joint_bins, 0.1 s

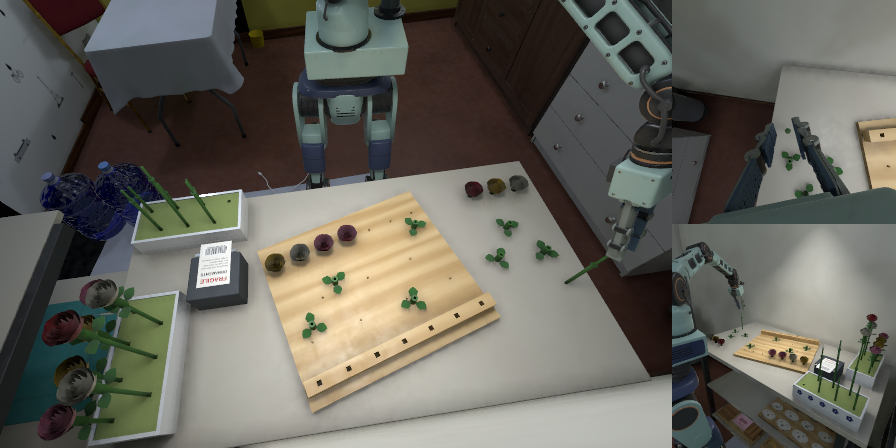R joints -49 67 -19 48 16 43 6, 634 509 975, 36 20 -91, 50 -86 1, 30. Torso joints 450. Base. Camera 904 -18 1524, -53 -3 -85, 2 100 -5

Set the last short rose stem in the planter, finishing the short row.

128 129 128 128 128 127 128 55 128 128 128 128
